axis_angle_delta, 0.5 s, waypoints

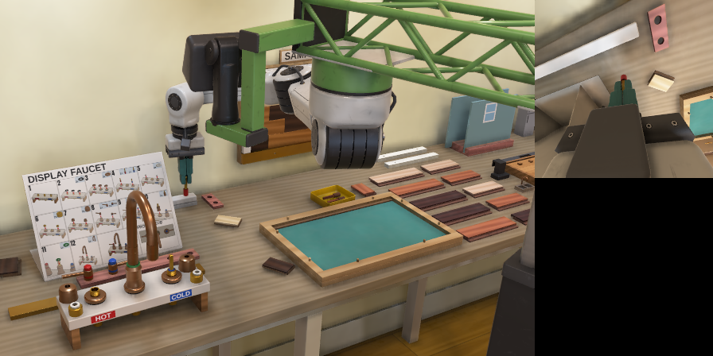R 942 -150 911, 0 0 -100, -49 -87 0, 5. Base. Camera -320 948 1670, 60 -68 -41, -74 -67 3

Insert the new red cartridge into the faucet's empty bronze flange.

position: -9.8 2.7 5.5; rotation: 0.20 0.00 0.98 2.3; gripper: 0.0
base: 0.0 0.0 0.0
